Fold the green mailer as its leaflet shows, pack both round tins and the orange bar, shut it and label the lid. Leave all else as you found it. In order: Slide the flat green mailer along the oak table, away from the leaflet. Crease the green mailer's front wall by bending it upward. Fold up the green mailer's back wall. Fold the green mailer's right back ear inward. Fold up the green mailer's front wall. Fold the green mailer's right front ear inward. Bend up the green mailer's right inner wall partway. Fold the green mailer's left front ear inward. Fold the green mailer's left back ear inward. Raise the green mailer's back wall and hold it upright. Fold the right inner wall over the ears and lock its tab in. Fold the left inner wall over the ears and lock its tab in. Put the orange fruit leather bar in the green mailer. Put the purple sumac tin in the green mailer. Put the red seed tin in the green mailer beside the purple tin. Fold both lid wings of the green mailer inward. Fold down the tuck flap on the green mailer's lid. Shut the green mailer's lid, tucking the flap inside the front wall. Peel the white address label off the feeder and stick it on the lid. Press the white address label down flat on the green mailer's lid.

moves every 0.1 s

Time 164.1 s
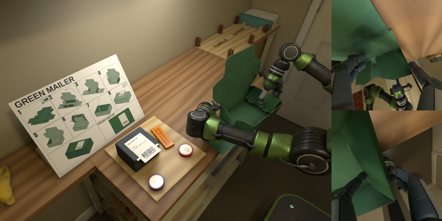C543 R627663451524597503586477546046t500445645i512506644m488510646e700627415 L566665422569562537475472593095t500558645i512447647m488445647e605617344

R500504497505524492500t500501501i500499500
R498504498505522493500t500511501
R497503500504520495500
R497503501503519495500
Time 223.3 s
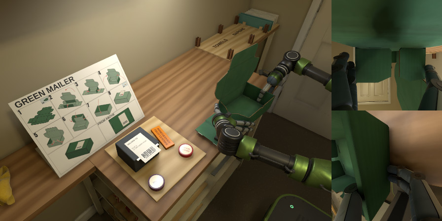C543 R620671462456584468556554562009t500484644i512510644m488509644e706627422 L579662423558540571426490566126t500591636i512414641m488420645e633629329

R500514497t500514495i500494498m500494499
R500515497t500515495i500493498
R500516497
hold
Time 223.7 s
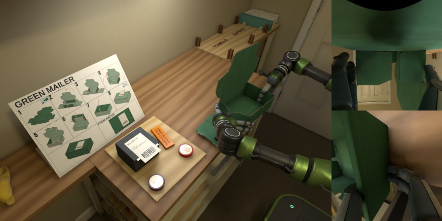C543 R620671462456584468556554562007t500484644i512508644m488508643e706627423 L579662423559540571426490567126t500590636i512414641m488420645e633629329

R499517496m500495499
R499516496
hold
hold
R499513496500500500500t500521491i500491497m500491497 Lt500499500i500497496m500497495
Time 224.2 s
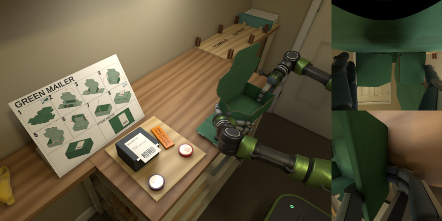C543 R620671462456584468557554563007t500483644i512508643m488507643e706627423 L579662423558540571426490567126t500590637i512414641m488420645e633629329

R499510496501500498500t500522490i500490496m500490496 Lt500509493i500488490m500485489
R499507495502500497500 L498500499t500516488i500484488m500483488
R499505495503500497500t500522490i500490496 L496498496t500514489m500481486
R499502496503500497500 L493495492t500506495
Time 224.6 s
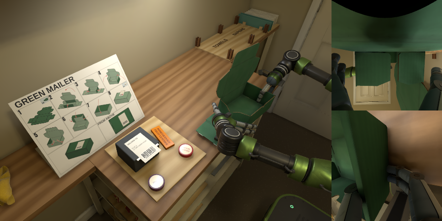C543 R620671462458586471558550564006t500484644i512508643m488507643e707628422 L578662423559540571426491567126t500603627i512401631m488404634e633629329

R499499496503500497500 L491494489
R499497496503499497500 L490493487
R500496497503499497500 L490493487
Ri500488495m500488495 L490492487
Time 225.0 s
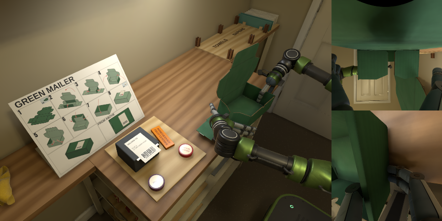C543 R620671461462589473560545566005t500486643i512509644m488508644e706628421 L575660419559540571426491567126t500602627i512398629m488399630e632629328

R501497499502499499500 L491493487
R501498499501498500500 L493495490
Rt500519491i500487494m500487494 L496497494
R500499500500498501500
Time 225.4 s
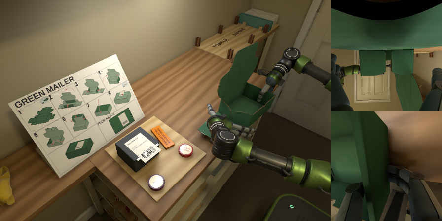C543 R620670461463590475560544568005t500487643i512509644m488508644e706628421 L572658416559540571426491567126t500602627i512398629m488399630e630629328

hold
hold
R501500499499499500500
hold
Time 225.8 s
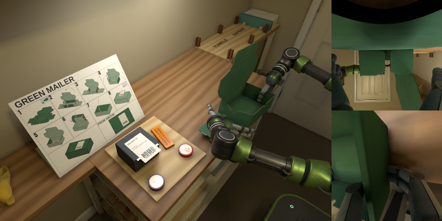C543 R620670461463589474559544568005t500487643i512509644m488508644e706627421 L572658416559540571426491567126t500602627i512398629m488399630e630629328

hold
R501499500
hold
R501499500501500500500
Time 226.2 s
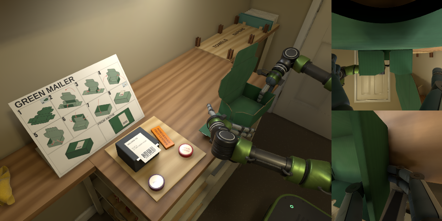C543 R620670461464589473558544568005t500487643i512509644m488508644e706627421 L572658416559540571426491567126t500602627i512398629m488399630e630629328

R500499499504500498500
R500499498506500496500
R500499498507500495500t500518492i500486493
R500499498507500495500
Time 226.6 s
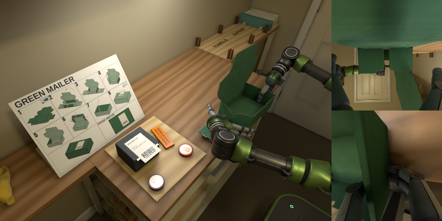C543 R620670461467591477560539570005t500487643i512509644m488508644e706628421 L572658416559540571426491567126t500602627i512398629m488399630e630629328

R500499498507500495500
R500500498507500494500
R500500498507500494500
R500499499
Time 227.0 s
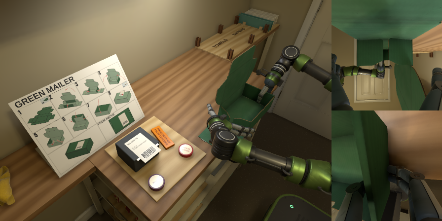C543 R620670461473595484562530573005t500487644i512509644m488508644e705628419 L572658416559540571426491567126t500602627i512398629m488399630e630629328

R500499499503500498500
hold
R500499499501500500500
hold
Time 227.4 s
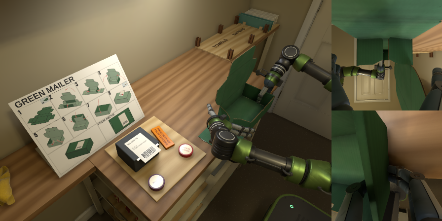C543 R619670461476596488563525574005t500487643i512509644m488509644e705628419 L572658416559540571426491567126t500602627i512398629m488399630e630629328

hold
hold
Lt500497503i500503503m500502502
Lt500488510i500512510m500511509
Lt500479515i500522514m500521514
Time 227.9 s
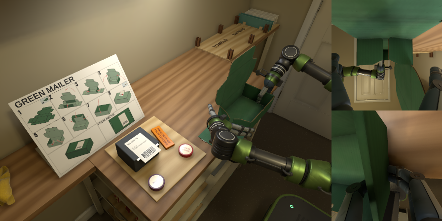C543 R619670461476596488563525574005t500487643i512509644m488509644e705628419 L572658416559540571426491567126t500596633i512404634m488404634e630629328

Lt500476515i500524515m500524515
Li500518510
Rt500517492m500486493 Lm500510505
hold
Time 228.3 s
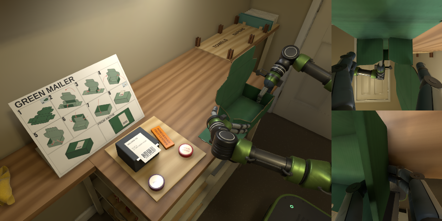C543 R619670461476596488563525574005t500487643i512509644m488508644e705628419 L572658416559540571426491567126t500576645i512425647m488425646e630629328

R501499500
Rt500513495i500489495m500489495 L500497497t500495500i500505500m500505500
R501498500t500504498i500496498m500496498 L492489484500501502500t500487500i500512500m500512500
R501496499500500499500t500499500i500501500m500501500 L485480471499502506500t500487500m500511499
R501491499503501497500t500498500i500502500m500502500 L483478465497506516500t500488500i500510499m500511499
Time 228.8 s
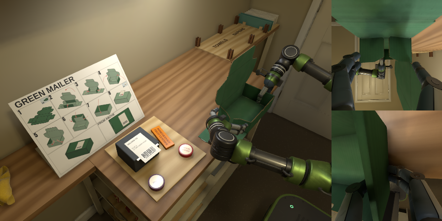C543 R619670461476596488563525574006t500486644i512509645m488509644e705628419 L571657414559540570426490567116t500567646i512434647m488434647e630629328

R501485497507501494500i500502500m500502500 L487482468494510527500t500488500i500510499m500511500
R501478496512502490500 L492487474492513535500t500488500i500511500m500513500
R500470495516502487500 L496490478491515540500t500489500i500512500m500512500
R500456496514502488500 L498493481491517541500t500496500i500503500m500504500
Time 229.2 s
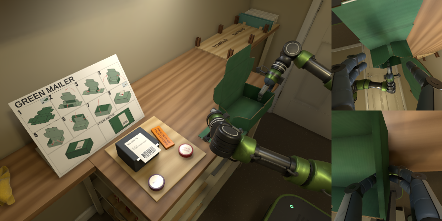C543 R620664460485599499565511575010t500484644i512512645m488511644e704628418 L566652403548564560442472577085t500551646i512448647m488450646e630629327

R498445494 L500495482491519542500t500488500i500510500m500509500
R490444485505498498500t500501500 L500496482491520542500t500498500i500501500m500502500
R480451473506493502500i500502500m500502500 L500497483491521542500t500490500i500508500m500509500
R478466465515481505500t500499501i500503501m500503501 L501499483491521541500t500503500i500500499m500499500
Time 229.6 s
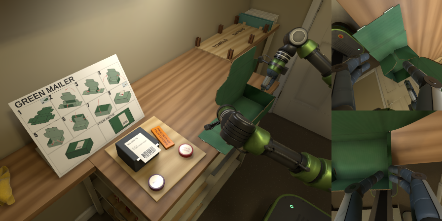C543 R617648456490599508565500576010t500485644i512512645m488512644e698626419 L565651397523586545477460589073t500544646i512454647m488455646e634630325

R480479463525469507500t500497501i500504501m500504501 L502500483492523540500i500500499
R484490464532458507500t500497501i500504501m500504501 L503501484492524539500i500498500
R486496467535452507500i500503501m500504501 L503502484492525539500
R487499469535449505500t500498501m500503501 L503504485492526538500
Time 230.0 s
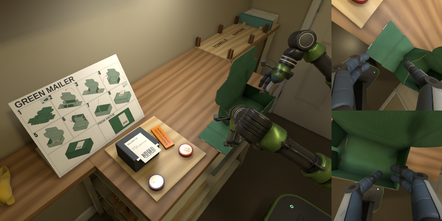C543 R610642446475592532531477592017t500482645i512516646m488516645e699627413 L564652391493594535517467593076t500547646i512454646m488454646e642630323

R487500472535447504500m500502501 L504506486493527538500
R486501473533446502500 L504508486493528537500
R484502475532445501500i500501500 L504509486493529537500
R481503477530444499500 L505510486493530536500
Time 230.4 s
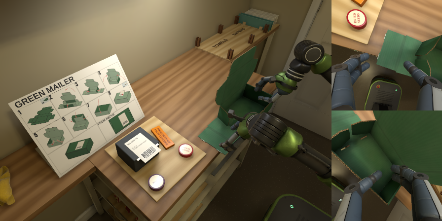C543 R605642438450576542480443579019t500481646i512517646m488518646e703629407 L565654387464587534554489583076t500547646i512454646m488454646e651631319

R479504480529443497500 L505512487493531535500
R477505482527442496500 L506513487493532534500
R476506483526441494500 L506514488493532533500
R474506485524441492500 L506515488494534532500
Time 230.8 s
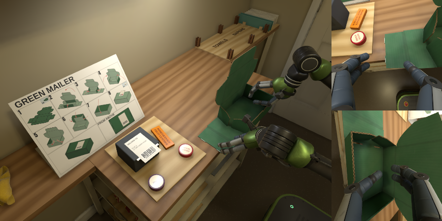C543 R596644431430567525440426531020t500481646i512518646m488518646e702629407 L565658382447572544578521559076t500547646i512454646m488454646e660630315

R473506486523441489500 L506516488494535531500
R471506488521442485500 L506517488494536530500
R470506489520442482500 L506517488494534528500
R469505490519443479500 L505512492496525521500
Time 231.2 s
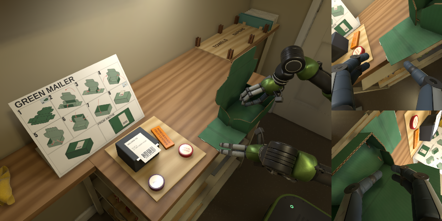C543 R587646427434575497429436470020t500481646i512518646m488518646e690625408 L567663379445557561582551526076t500547646i512454646m488454646e665629315

R470504490517446477500
R479502492512461482500 L502501499499506505500
R490500495507478490500
R498499498503491496500
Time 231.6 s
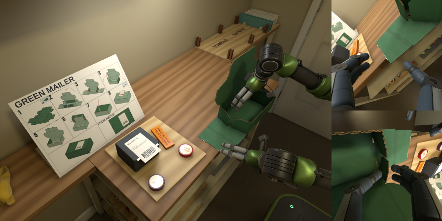C543 R579648424456588482443457430020t500481646i512518646m488518646e675618409 L567665378448553567579560514076t500547646i512454646m488454646e666629315

hold
L502499500
hold
hold
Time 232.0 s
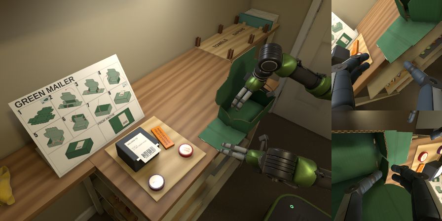C543 R579648424458589482444459428020t500481646i512518646m488518646e674618409 L567665378448553567579560514076t500547646i512454646m488454646e666629315

hold
hold
L500499500
hold
hold
L501499500
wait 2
R500500499t500491500i500509500m500509500
R499503497500501500500t500483500i500517500m500517500
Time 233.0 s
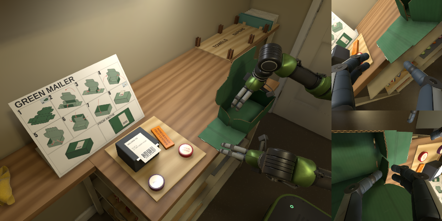C543 R579648424457589482444459428022t500480646i512519646m488519646e674618409 L567665378448553567579560514076t500547646i512454646m488454646e666629315

R497510494500502498500t500476500i500524500m500524500
R497520492500504497500t500477500i500523500m500523500
R498534493499504495500
R500543496499504494500
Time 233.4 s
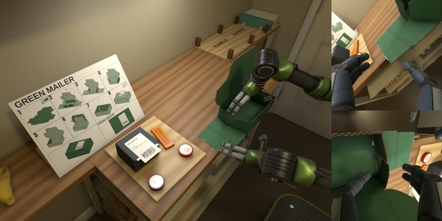C543 R578653422459590483441460430073t500454646i512544647m488544647e673617408 L567665378448553567579560514076t500547646i512454646m488454646e666629315

R501542498500503494500
R502534499500502496500
R502526500
R502520500
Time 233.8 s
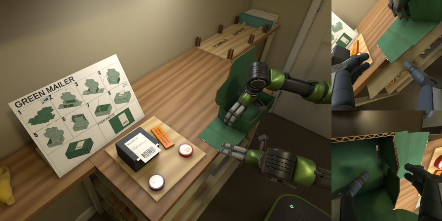C543 R578665421464592484437463432079t500451646i512547646m488547646e672617408 L567665378448553567579560514076t500547646i512454646m488454646e666629315

R502513500
hold
hold
hold
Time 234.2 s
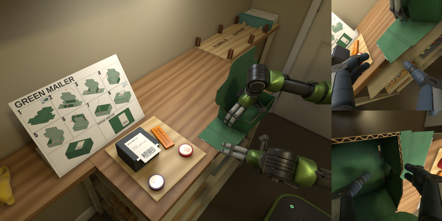C543 R578666422465593486436465432075t500455645i512547646m488547646e671616408 L568665378448553567579560514076t500547646i512454646m488454646e666629315

Rt500495501
Rt500494501
Ri500485500m500485500
Ri500490503m500490503
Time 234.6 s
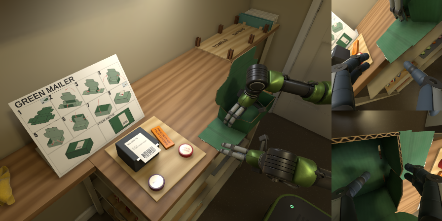C543 R578666422465593486436466431074t500454645i512545647m488545647e671616408 L567665378448553567579560514076t500547646i512454646m488454646e666629315

Ri500491503m500491503
Ri500491502m500491502
Ri500488501m500488501
Ri500487500m500487500
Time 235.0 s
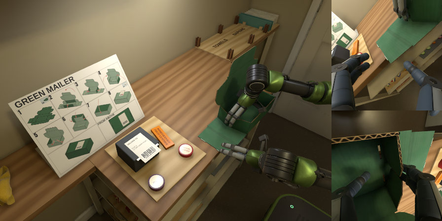C543 R578666422465593486436466431061t500454645i512532649m488532649e671616408 L567665378448553567579560514076t500547646i512454646m488454646e666629315

Ri500487499m500487499
Ri500487499m500487499
Ri500487498m500487498
Ri500487498m500487498
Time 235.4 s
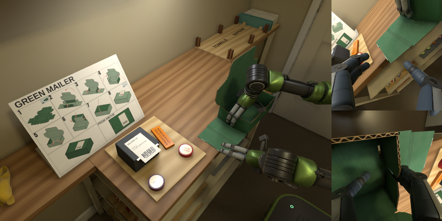C543 R578666422465593486436466431048t500454645i512519649m488519649e671616408 L567665378448553567579560514076t500547646i512454646m488454646e666629315

hold
hold
hold
hold
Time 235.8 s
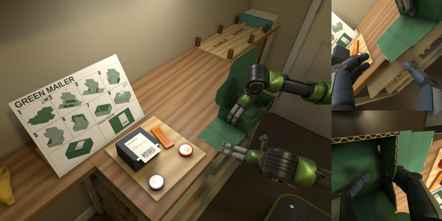C543 R578666422465593486436466431038t500454645i512509647m488509647e671616408 L567664378448553567579560514076t500547646i512454646m488454646e666629315

hold
L492513503500501500500
L484524506500502500500
L478524513
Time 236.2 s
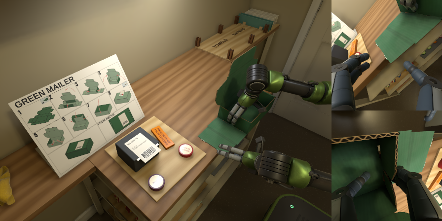C543 R578666422465593486436466431037t500454645i512508647m488509647e671616408 L565669379448552568579560514076t500547646i512454646m488454646e663629316

L476514518
L477502520501499498500
L479492517502497495500
L485482510504494491500
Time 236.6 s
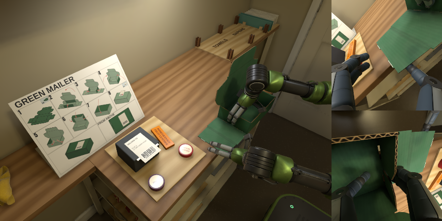C543 R578666422465593486436466432037t500454645i512508647m488509647e671616408 L557670385449553568581557515076t500547646i512454646m488454646e655630318

L491474503507491487500
L496469499509488484500
L500468498511486481500
L504468501511485480500
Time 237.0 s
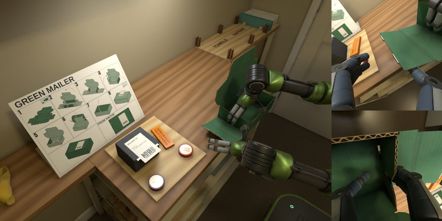C543 R578666422466593486436466432037t500454645i512508647m488509647e671616408 L556660385450556566586540531077t500548646i512454646m488454646e651631319

L507469505511485480500
L510470509511484480500
L514471513511484480500
L518473516511484481500
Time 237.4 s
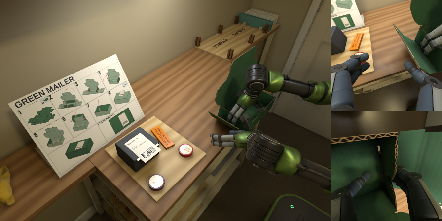C543 R578666422466593486436466432037t500454645i512508647m488509647e671616408 L559651387451559564585516550076t500547646i512454646m488454646e652631319

L520476518511485481500
L518482517509488485500
L513488512506492490500
L502497503501499499500
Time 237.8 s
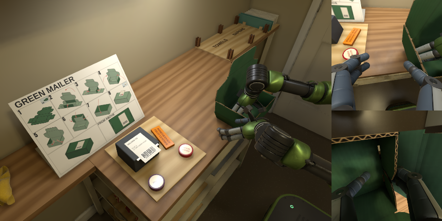C543 R578666422465593486436466432037t500454645i512508647m488509647e671616408 L565645392453561563579498561076t500547646i512454646m488454646e656630317

L492505494496506508500
Ri500500499 L483513487492512514500
L481517484491514517500t500500499
L485514487493511513500
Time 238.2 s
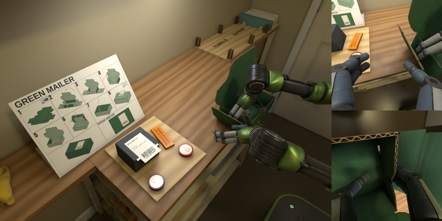C543 R578666422465593486436466432037t500454645i512508646m488509647e671616408 L561648389452559564584511553076t500547646i512454646m488454646e653630319

hold
Ri500500501 Lt500501500
hold
hold
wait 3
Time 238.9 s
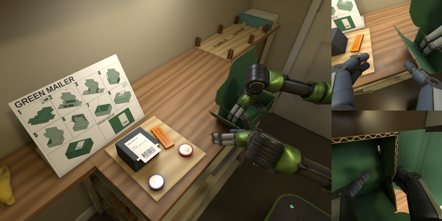C543 R578666422465593486436466432037t500454645i512508647m488509647e671616408 L559650387451558565586519548076t500547645i512454646m488454646e652631319

L500501501t500501501
hold
hold
L500500501
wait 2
R501489499t500514501i500519500m500519500 Lt500499500
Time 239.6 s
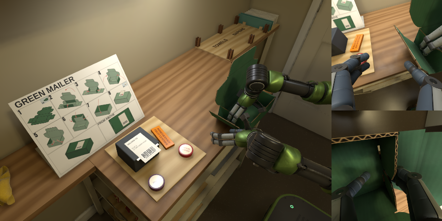C543 R578666422466593486436466431038t500454645i512509647m488509647e671616408 L559650387451558565586519548077t500548646i512454646m488454646e652631319

R502469500t500512501i500528500m500528500
R508455507t500512500
R517452517499500502500t500501499i500517499m500516499 Lt500499499
R530469529501500501500t500497499
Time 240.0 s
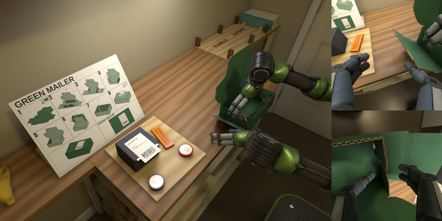C543 R580654425464592484436464432054t500465645i512536647m488535647e672617409 L558651387451558565586519548076t500547646i512454646m488454646e652631319

R539486539501499501500t500496500
R544499546502499501500i500501500 Lt500501500
R545505548m500501500
R541516544502500500500
